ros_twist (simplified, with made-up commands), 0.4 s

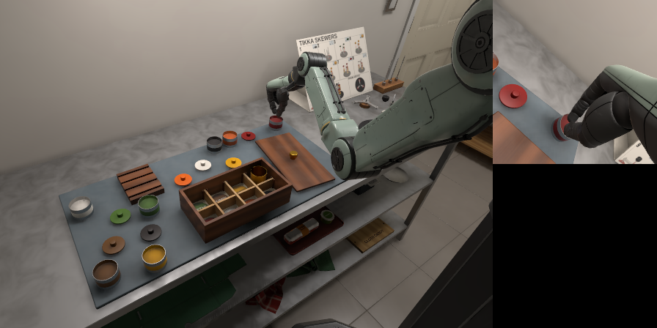R 484 -545 110, -3 -12 -99, 82 -57 5, 0, tips 20 46 149, 22 67 150, 8 53 89, -13 48 79. Base. Camera 255 468 704, 24 -73 -64, -93 -35 5

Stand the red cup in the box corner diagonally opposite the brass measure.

twist: {linear: {x: 0.014, y: -0.092, z: -0.036}, angular: {x: -0.01, y: 0.03, z: 0.00}}
gripper: {position: 0.000}
thumb: {thumb_x: 0.000, thumb_y: 0.000, thumb_z: 0.000}
index: {index_x: 0.000, index_y: 0.000, index_z: 0.000}
middle: {middle_x: 0.000, middle_y: 0.000, middle_z: 0.000}
ring: {ring_x: 0.000, ring_y: 0.000, ring_z: 0.000}
cmd_vel: {linear: {x: 0.000, y: 0.000}, angular: {z: 0.000}}
